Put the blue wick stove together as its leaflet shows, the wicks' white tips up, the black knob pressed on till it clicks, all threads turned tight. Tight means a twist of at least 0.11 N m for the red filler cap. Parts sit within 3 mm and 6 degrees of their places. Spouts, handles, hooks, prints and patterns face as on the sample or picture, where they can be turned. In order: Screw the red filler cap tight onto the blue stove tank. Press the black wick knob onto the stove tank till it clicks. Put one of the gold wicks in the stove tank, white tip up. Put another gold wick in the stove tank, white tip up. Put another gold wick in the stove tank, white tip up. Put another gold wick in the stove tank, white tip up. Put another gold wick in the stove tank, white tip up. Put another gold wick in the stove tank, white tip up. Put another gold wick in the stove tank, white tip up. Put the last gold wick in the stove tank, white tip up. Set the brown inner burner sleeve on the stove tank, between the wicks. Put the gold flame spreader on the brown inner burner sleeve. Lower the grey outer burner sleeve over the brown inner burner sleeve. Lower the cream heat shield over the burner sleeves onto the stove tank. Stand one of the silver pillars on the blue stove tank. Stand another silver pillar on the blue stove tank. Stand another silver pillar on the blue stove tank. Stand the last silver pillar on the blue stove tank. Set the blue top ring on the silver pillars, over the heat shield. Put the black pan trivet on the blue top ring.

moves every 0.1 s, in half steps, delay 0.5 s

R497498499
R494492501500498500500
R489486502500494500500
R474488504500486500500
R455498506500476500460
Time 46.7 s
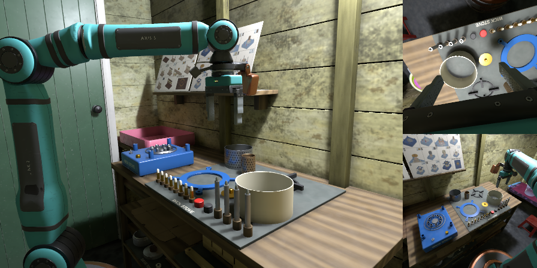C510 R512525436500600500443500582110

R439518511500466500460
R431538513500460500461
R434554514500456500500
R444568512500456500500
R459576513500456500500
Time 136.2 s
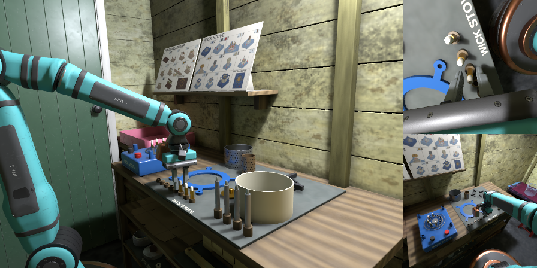C510 R476587467500600500409500458025

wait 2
R500492500
R500480500
R497462507
R494442517
R490430541
R484430570
R479440598
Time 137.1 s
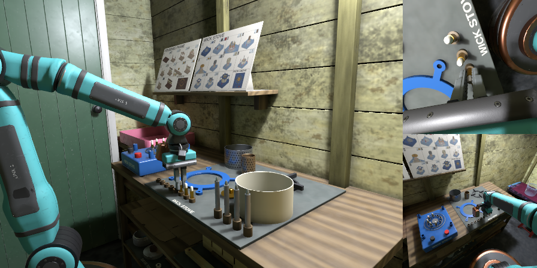C510 R476587467500600500409500458010

R475452615
R473462623
R473466627
R473472627
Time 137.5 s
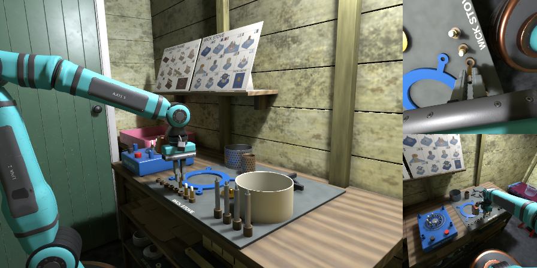C510 R475577471500600500409500458010

R474474629
R474478629
R474478629
R474480629
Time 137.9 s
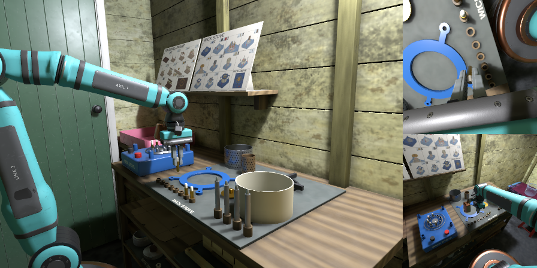C510 R472570488500600499409500458010

R473482630
R473486630
R471488631
R470488630
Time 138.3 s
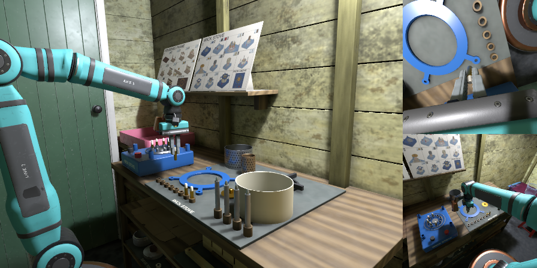C510 R468566510500600499409500458010

R468490631
R469494623
R469498616
R475502594
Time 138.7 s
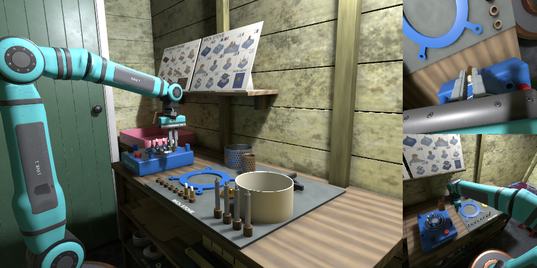C510 R463562534500600499409500458010

R481504570
R488506539
hold
R498500504
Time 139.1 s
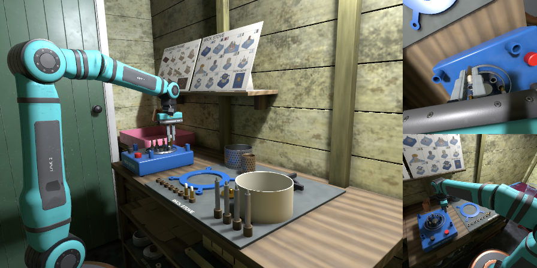C510 R458561556500600499409500458010

R500498500
hold
hold
R501502497503500501500
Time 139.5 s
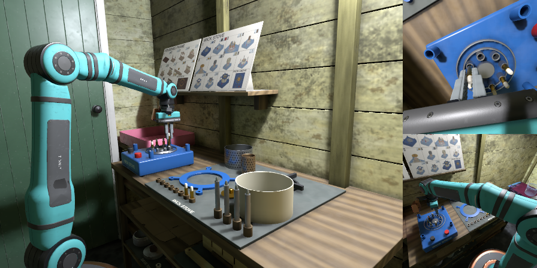C510 R455562568500600500409500458010

R501508497505500501500
R501520497507500503500
R500530496
R500538496
R501540497
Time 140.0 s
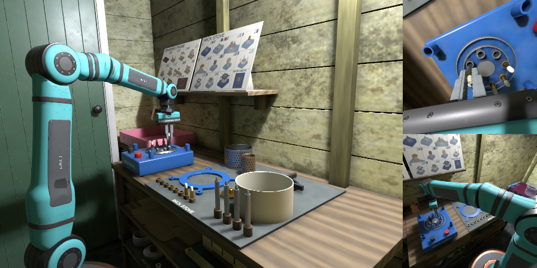C510 R455562568500600500409500458010

R501532497
R501526497
R499514498
hold
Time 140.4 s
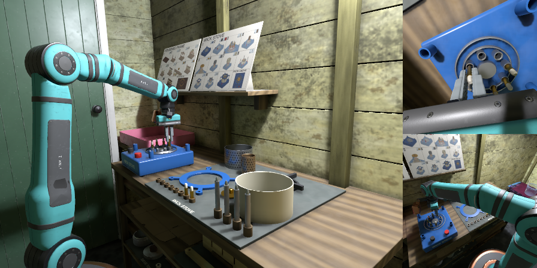C510 R455567568499600503409500458010

hold
R499504498
R501500497500500500511
hold
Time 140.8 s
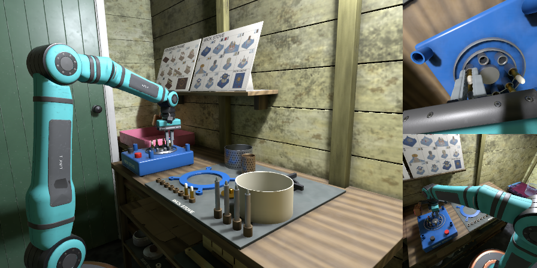C510 R455571568499600503409500458010

hold
hold
R499492498
R499482498
R499468498
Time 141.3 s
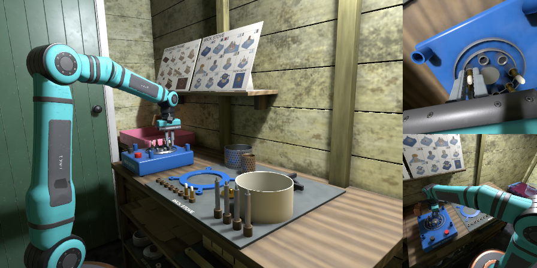C510 R455571568499600503409500458022

R500452496
R501442490
R507446465
R514458438499500498504
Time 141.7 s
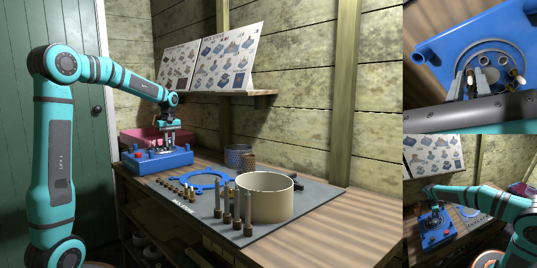C510 R455571568499600503409500458021

R522478403
R527494384
R530506370
R531512368
